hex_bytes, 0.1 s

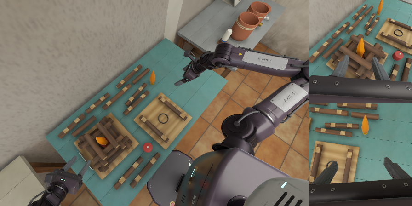R 188 695 463, -40 90 17, 47 4 88, 110. L -284 692 10, 19 65 73, 97 0 -26, 54. Base. Camera 964, 5 92 39, 100 -5 0

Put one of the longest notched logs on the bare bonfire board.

80D80D8138008008000008047F28148008008008248DF79376B
